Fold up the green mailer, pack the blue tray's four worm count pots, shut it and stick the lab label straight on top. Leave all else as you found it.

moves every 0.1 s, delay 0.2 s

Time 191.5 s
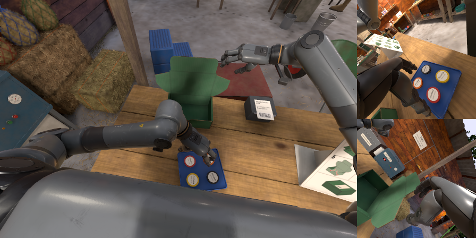C560 R553596367461582543413452512058t517509623i527584625m506584624r487540567e613581261 L514634288500600500408500539096t517513622i529394623m506394624r487460566e406601286 E509559

L498506500t500497501i499505501
L498506500i500502500m500501500
L498505500t500492502i500504501m500504501r500500499
L499505500t500498500i500500499m500503500r500500501
L499506499t500497500i500503500m500505500
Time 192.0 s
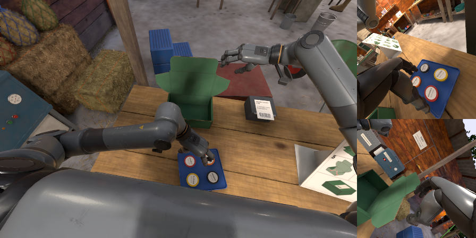C560 R553596367461582543413452512058t517509623i527584625m506584624r487540567e613581261 L513637288500600500408500539091t517507624i528401625m506398624r487460566e405601284 E509559

L498506499t500499499i500502499m500505500r500500501
L498506500t500497499i500504499m500505500
L498505500t500496500i500504500m500505500
L498505500t500495500i500505500m500505500
L499506500t500494500i499506500m500505500
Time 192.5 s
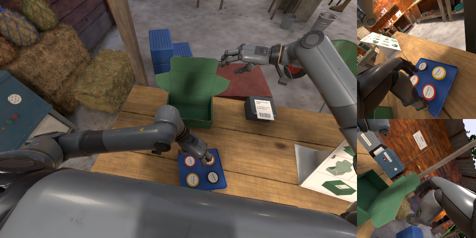C560 R553596367461582543413452512058t517509623i527584625m506584624r487540567e613581261 L512640288500600500408500539080t517502624i528406624m506405625r487460567e404601283 E509559

L499506500m500505500
L498505500t500495500i500505500m500505500
L498505500t500495500i500504500m500505500
Lt500492500i500505500r500500499
Lt501482499i499509500m500508499r500500497
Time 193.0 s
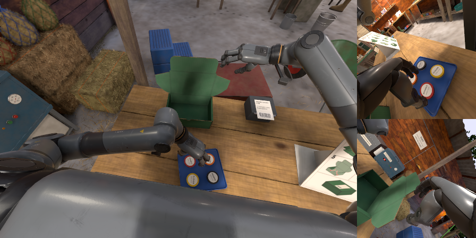C560 R553596367461582543413452512058t517509623i527584625m506584624r487540567e613581261 L511643288500600500408500539065t517495624i527413625m506413625r487460567e403602282 E509559

L500500500t500498500i500502500m500502500r500500499
Lt500504500i500498500m500499500r500500501
Lt499509500
hold
L500506500
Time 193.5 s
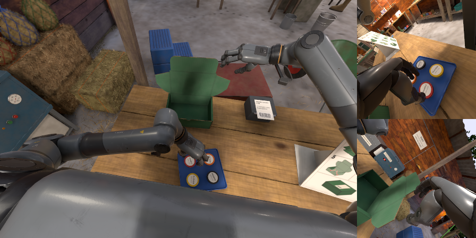C560 R553596367461582543413452512058t517509623i527584625m506584624r487540567e613581261 L511643288500600500408500539056t517489624i527416625m506416624r487460567e403602282 E509559

L500516499
L500521499
L500519500
L500517500
L500516500
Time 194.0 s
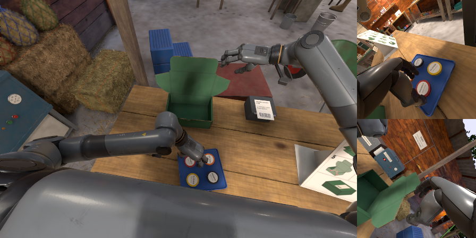C560 R553596367461582543413452512058t517509623i527584625m506584624r487540567e613581261 L511650288500600500408500539059t517491623i527416625m506416624r487460567e404603280 E509559

L500512499
hold
hold
hold
Lt500493500i499505500m500505500
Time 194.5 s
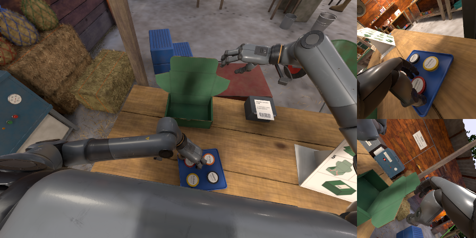C560 R553596367461582543413452512058t517509623i527584625m506584624r487540567e613581261 L511656288500600500408500539059t517491623i527416625m506416624r487460567e404604279 E509559

hold
Li500505500m500505500
Lt500496500i500505500m500505500
Lt500496500i500505500m500505500
Lt500501500i500505500m500499500
Lt500497500i500501500m500501500
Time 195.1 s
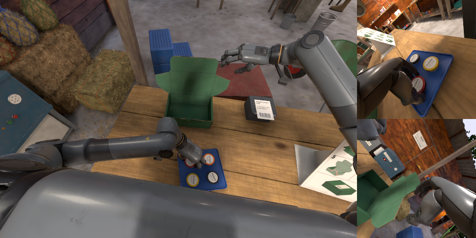C560 R553596367461582543413452512058t517509623i527584625m506584624r487540567e613581261 L511656288500600500408500539047t517486623i526422625m506422625r487460567e404604279 E509559

Lt501492499m500502499r500500498
Lt501487499i500503500m500505499r500500497
Lt501489499
Lt500489499i500506499m500506499r500500497
Lm500507499r500500497
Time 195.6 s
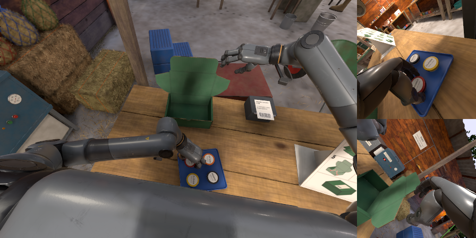C560 R553596367461582543413452512058t517509623i527584625m506584624r487540567e613581261 L511656288500600500408500539045t517484623i526422625m506422624r487459565e404604279 E509559

hold
Lr500500497
hold
L500494500
L500483500t501489499m500506499r500499497
L500472501e499496504
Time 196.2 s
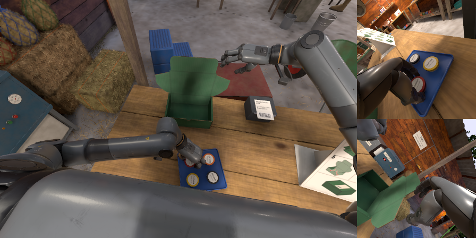C560 R553596367461582543413452512058t517509623i527584625m506584624r487540567e613581261 L511655288500600500408500539045t516484624i526423625m506422625r487459560e404604279 E509559

L500464501
L501459504
L502458512500499500500r500499499
L503466524500495500500
L505480538501490500500
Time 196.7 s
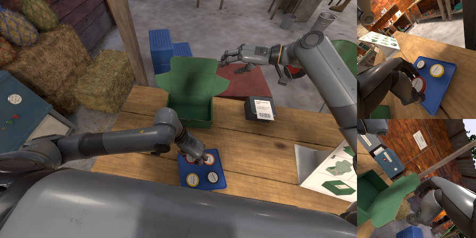C560 R553596367461582543413452512058t517509623i527584625m506584624r487540567e613581261 L511638289500600500408500539045t516484624i526423624m506422625r487458557e404600284 E509559

L507491546501488500500
L508497548501488500500
L508499549501488499500
L508499549501488499500
L508499549502488500500
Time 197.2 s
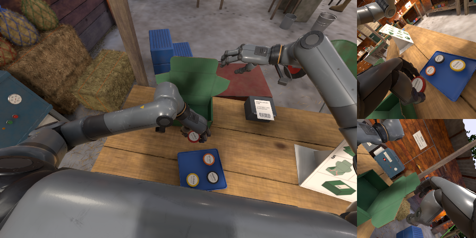C560 R553596367462582543413452512058t517509623i527584625m506584624r487540567e613581261 L515630314500600501402500519045t516484624i526423624m506422625r486458556e409598292 E509559

L507499549502488500500
L507499548502488499500
L508499548502488499500
L507498544502489500500
L506498537501491500500
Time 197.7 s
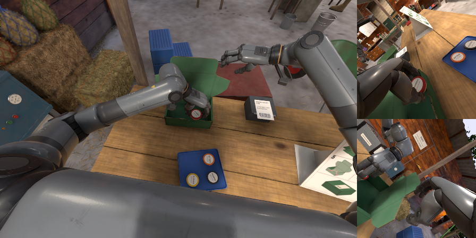C560 R553596367462582543413452512058t517509623i527584625m506584624r487540567e613581261 L520629340501600504400501496045t516484624i526423624m506422625r486458556e418596299 E509559

L505499527501494500500
L503500517501496500500
L501500508
L500500502501499499500
hold
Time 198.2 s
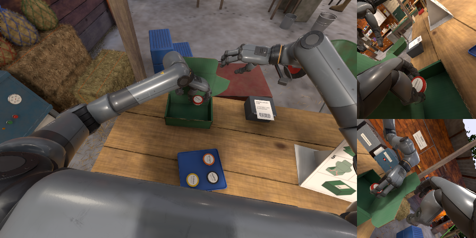C560 R553596367462582543413452512058t517509623i527584625m506584624r487540567e613581261 L522629354500600504401501485045t516484624i526423624m506422625r486458556e423595303 E509559

Lt502489499
L499500500
hold
hold
hold
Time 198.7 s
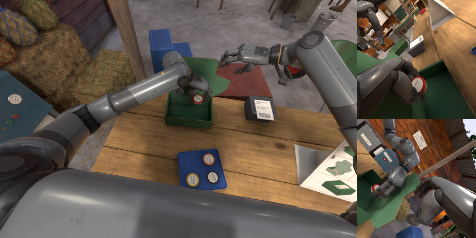C560 R553596367461582543413452512058t517509623i527584625m506584624r487540567e613581261 L522629354501600505401502485045t517484624i526423624m506423625r486458556e423595303 E509559

L499500500
hold
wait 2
L500510500
L500521500
L501530500
